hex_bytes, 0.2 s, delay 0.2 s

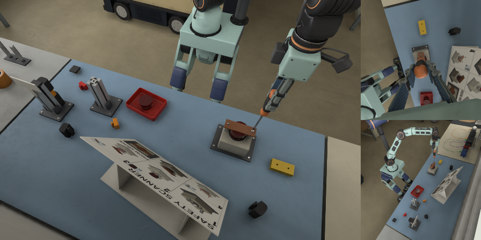R 253 466 364, 0 100 0, -30 0 -95, 31. Base. Camera 1573, 0 84 53, 100 0 0

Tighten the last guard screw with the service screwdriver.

8007ED7F77FF8022D6FF3800800800
